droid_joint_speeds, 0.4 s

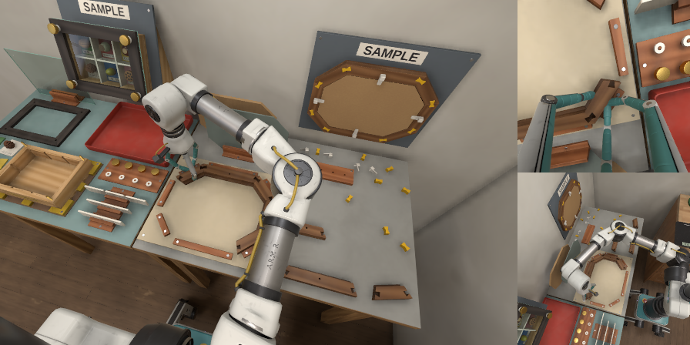R joints 115 11 -88 78 -81 96 -159, 578 94 877, 0 0 -100, 69 72 0, 21, tips 0 -25 199, 5 12 195, -5 12 195. Torso joints 170. Base. Camera 186 -238 1583, 53 13 -84, 25 -97 1

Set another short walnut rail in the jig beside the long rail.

[0.00, 0.00, 0.00, 0.00, 0.00, 0.00, 0.00, 0.88, 0.000, -0.073, 0.022, 0.035, 0.046, 0.018, -0.035, 0.046, 0.020, 0.000, 0.000, 0.000, 0.000]
